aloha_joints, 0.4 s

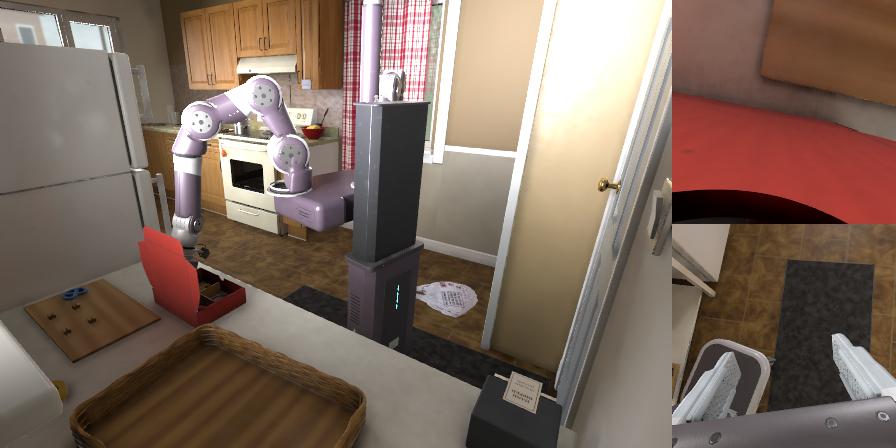R joints 61 10 59 112 90 32 -1, 263 -314 128, 46 26 -85, 50 -87 0, 94. L joints 63 22 77 74 -124 18 163, 159 528 18, -9 36 -93, 97 23 0, 59. Torso joints 760. Base. Camera -769 758 566, 69 -63 -36, -67 -74 1
[1.107, 0.388, 1.341, 1.285, -2.167, 0.307, 2.844, 0.63, 1.059, 0.176, 1.027, 1.953, 1.576, 0.558, -0.018, 1.00, 0.760, 0.000, 0.000, 0.000]

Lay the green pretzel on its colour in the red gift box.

[1.100, 0.251, 1.326, 1.386, -2.010, 0.282, 2.686, 0.63, 1.060, 0.172, 1.055, 1.928, 1.574, 0.558, -0.016, 1.00, 0.763, 0.000, 0.000, 0.000]
